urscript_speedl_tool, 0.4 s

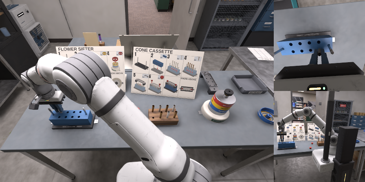R -406 578 403, 0 100 0, -100 0 -2, 10. Base. Camera 684, 0 73 68, 100 0 0

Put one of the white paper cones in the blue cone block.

speedl(in_tool([0.000, 0.000, 0.002, 0.00, 0.00, 0.00]), a=5)
rq_move(203)
set_base([0.000, 0.000, 0.000])
